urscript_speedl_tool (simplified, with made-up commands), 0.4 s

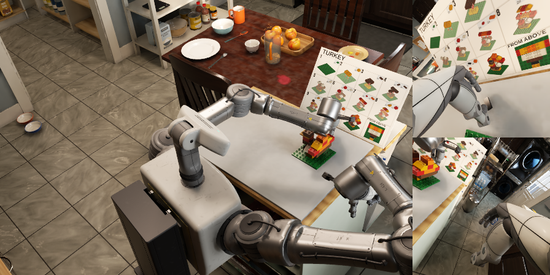R 374 1135 866, 0 100 0, 80 0 60, 74, tips 11 6 134, 25 96 135, 7 96 135, -11 43 71. L 393 1241 1345, 0 100 0, -31 0 -95, 20, tips 16 -25 122, 17 -76 123, 7 -47 80, -11 -43 72. Base. Camera 1291, -8 67 74, 99 11 0

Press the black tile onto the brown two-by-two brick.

right: speedl(in_tool([0.000, 0.000, 0.000, 0.00, 0.00, 0.00]), a=5)
right: rq_move(71)
right: set_thumb([0.000, 0.000, 0.000])
right: set_index([0.000, 0.000, 0.000])
right: set_middle([0.000, 0.000, 0.000])
right: set_ring([0.000, 0.000, 0.000])
left: speedl(in_tool([0.000, 0.002, 0.023, 0.00, 0.00, -0.01]), a=5)
left: rq_move(205)
left: set_thumb([0.000, 0.000, 0.000])
left: set_index([0.000, 0.000, 0.000])
left: set_middle([0.000, 0.000, 0.000])
left: set_ring([0.000, 0.000, 0.000])
set_base([0.000, 0.000, 0.000])
